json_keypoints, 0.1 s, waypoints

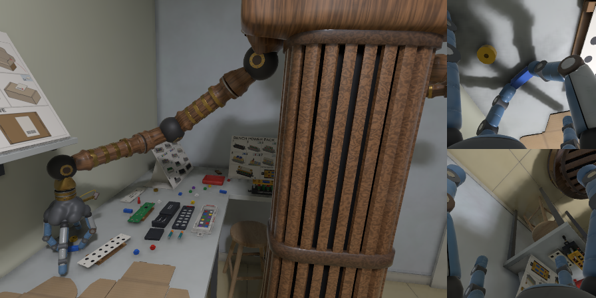R 428 -348 287, 0 0 -100, 0 100 0, 195, tips 0 -110 179, 109 0 179, 0 109 179, -109 0 179. L -170 856 21, 0 0 -100, 45 -89 0, 35, tips 0 27 178, 126 0 173, 0 -27 178, -131 0 169. Base. Camera -856 294 553, 97 7 -23, 9 -100 4
{"right": {"points": [428.4, -347.6, 407.3, 428.2, -455.6, 287.6, 428.4, -240.2, 287.0], "thumb": [0.0, -109.6, 178.9], "index": [109.4, 0.0, 179.0], "middle": [0.0, 109.4, 179.0], "ring": [-109.4, 0.0, 179.0]}, "left": {"points": [-169.6, 856.3, 140.5, -157.3, 831.3, 20.6, -182.0, 880.6, 20.4], "thumb": [0.0, 27.5, 178.3], "index": [126.3, 0.0, 172.7], "middle": [-0.4, -27.3, 177.7], "ring": [-130.8, 0.0, 168.6]}, "base": [0.0, 0.0, 0.000]}

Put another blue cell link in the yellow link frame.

{"right": {"points": [428.4, -348.8, 407.1, 428.3, -456.3, 287.0, 428.2, -240.9, 287.3]}, "left": {"points": [-162.9, 852.6, 172.2, -153.9, 834.2, 52.3, -172.0, 870.4, 52.2], "thumb": [0.0, 20.7, 175.1], "index": [129.0, 0.0, 170.6], "middle": [-0.3, -17.7, 173.2], "ring": [-117.7, 0.0, 176.0]}, "base": [0.5, 0.0, -0.001]}
